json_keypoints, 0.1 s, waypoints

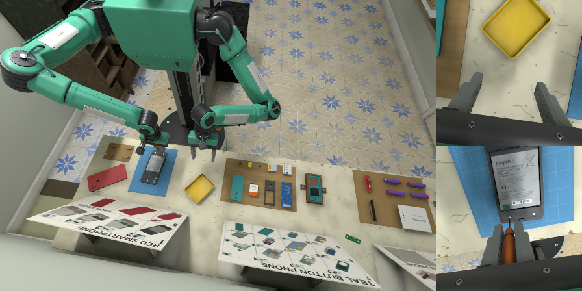R 458 34 883, 0 0 -100, -5 -100 1, 15. L 491 237 918, 34 -1 -94, -2 -100 1, 71. Base. Camera 877 368 1751, -48 -8 -88, -14 99 -2
{"right": {"points": [458.3, 34.6, 1003.3, 458.5, 51.3, 883.3, 456.9, 16.7, 883.4]}, "left": {"points": [449.2, 238.3, 1030.9, 489.5, 191.2, 918.5, 491.5, 282.5, 918.0]}, "base": [0.0, 0.0, 0.000]}

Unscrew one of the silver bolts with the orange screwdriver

{"right": {"points": [458.1, 32.9, 985.8, 451.2, 39.8, 865.7, 463.7, 24.1, 865.8]}, "left": {"points": [450.8, 238.6, 1030.4, 491.0, 191.5, 917.9, 493.0, 282.8, 917.5]}}
